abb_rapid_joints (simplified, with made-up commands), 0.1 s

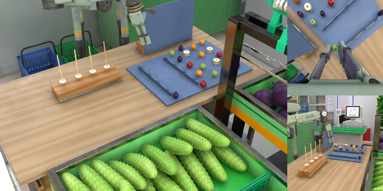R joints 43 109 -70 114 -65 82 3, 631 195 154, 9 27 -96, 96 -30 1, 21. Torso joints 588. Base. Camera 2050 -5 934, -78 10 -61, 14 99 -1
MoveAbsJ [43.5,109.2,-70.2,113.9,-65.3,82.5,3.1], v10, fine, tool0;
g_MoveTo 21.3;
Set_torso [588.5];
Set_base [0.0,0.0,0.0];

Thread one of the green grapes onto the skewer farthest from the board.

MoveAbsJ [47.8,108.5,-64.5,109.3,-63.5,89.5,0.3], v400, fine, tool0;
g_MoveTo 19.0;
Set_torso [589.4];
